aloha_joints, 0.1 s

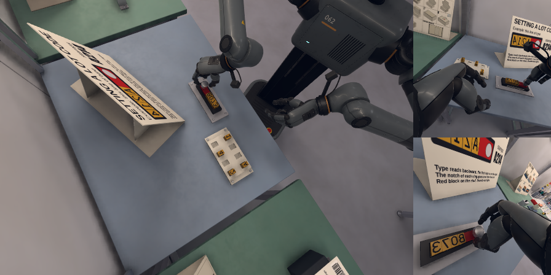R joints 110 82 -109 111 -105 90 -63, 508 -306 65, 1 -1 -100, 33 -94 1, 19, tips 17 22 123, 26 71 125, 6 44 75, -13 41 66. L joints 62 65 -50 122 -109 51 -88, 468 -44 121, -11 -73 -68, -99 1 15, 17, tips 16 -23 123, 26 -70 125, 6 -44 75, -13 -40 66. Torso joints 553. Base. Camera 879 -118 715, -29 -8 -95, -58 80 11
[1.075, 1.134, -0.876, 2.131, -1.909, 0.892, -1.530, 0.17, 0.016, -0.023, 0.123, 0.026, -0.070, 0.125, 0.006, -0.044, 0.075, -0.013, -0.040, 0.066, 1.913, 1.437, -1.905, 1.931, -1.824, 1.574, -1.098, 0.20, 0.017, 0.022, 0.123, 0.026, 0.071, 0.125, 0.006, 0.044, 0.075, -0.013, 0.041, 0.066, 0.553, 0.000, 0.000, 0.000]

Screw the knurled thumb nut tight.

[1.073, 1.133, -0.878, 2.131, -1.913, 0.891, -1.528, 0.18, 0.016, -0.023, 0.123, 0.025, -0.070, 0.125, 0.006, -0.044, 0.074, -0.013, -0.040, 0.066, 1.938, 1.628, -1.933, 2.072, -1.946, 1.300, -1.518, 0.14, 0.017, 0.026, 0.123, 0.025, 0.066, 0.125, 0.006, 0.044, 0.075, -0.013, 0.041, 0.066, 0.554, 0.000, 0.000, 0.000]
